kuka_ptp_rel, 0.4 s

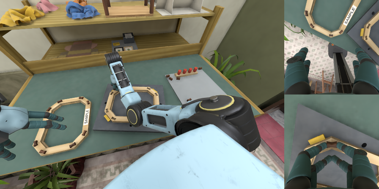R joints 43 -17 17 75 -26 -112 95, 559 -216 917, 0 -1 -100, -29 -96 1, 20, tips 19 -17 130, 19 18 130, -19 6 127, -19 -6 127. L joints 105 49 -86 120 -74 98 -18, 384 147 1106, 0 0 -100, 0 -100 0, 112, tips 19 66 131, 19 -66 131, -19 -66 131, -19 66 131. Torso joints 734. Base. Head -39 52. Camera 112 -46 1427, 48 -39 -79, -62 -78 0

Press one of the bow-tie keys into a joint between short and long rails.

R: PTP_REL {A1 1.10, A2 -0.25, A3 -0.39, A4 1.50, A5 -0.49, A6 -2.50, A7 -0.37}
R: GRIP(26.7)
R: SET_thumb({thumb_x 0.0, thumb_y -7.4, thumb_z 1.2})
R: SET_index({index_x 0.0, index_y 10.4, index_z 2.2})
R: SET_middle({middle_x 0.0, middle_y 6.4, middle_z 1.2})
R: SET_ring({ring_x 0.0, ring_y -6.3, ring_z 1.2})
L: PTP_REL {A1 0.05, A2 0.13, A3 0.05, A4 0.25, A5 0.05, A6 -0.01, A7 0.13}
